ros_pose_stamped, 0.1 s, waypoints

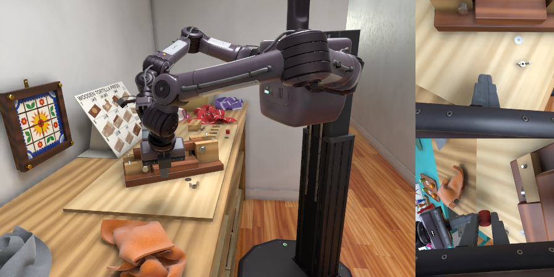R 578 -38 989, 18 66 -73, -24 -69 -68, 19. L 557 100 922, -7 -48 -88, -99 13 0, 0. Base. Camera 690 861 1279, -32 -89 -32, -94 35 -4
right_pose: {position: {x: 0.5784, y: -0.0383, z: 0.9885}, orientation: {x: -0.920, y: 0.145, z: -0.039, w: 0.363}}
right_gripper: {position: 0.0190}
left_pose: {position: {x: 0.5569, y: 0.1004, z: 0.9217}, orientation: {x: 0.640, y: -0.727, z: 0.163, w: 0.188}}
left_gripper: {position: 0.0000}
base: {forward: 0.0000, left: 0.0000, turn_left: 0.000}

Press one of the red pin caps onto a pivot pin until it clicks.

right_pose: {position: {x: 0.5806, y: -0.0773, z: 0.9892}, orientation: {x: -0.920, y: -0.001, z: -0.098, w: 0.379}}
right_gripper: {position: 0.0004}
left_pose: {position: {x: 0.5719, y: 0.0460, z: 0.9022}, orientation: {x: 0.644, y: -0.700, z: 0.209, w: 0.227}}
base: {forward: 0.0002, left: 0.0001, turn_left: -0.001}
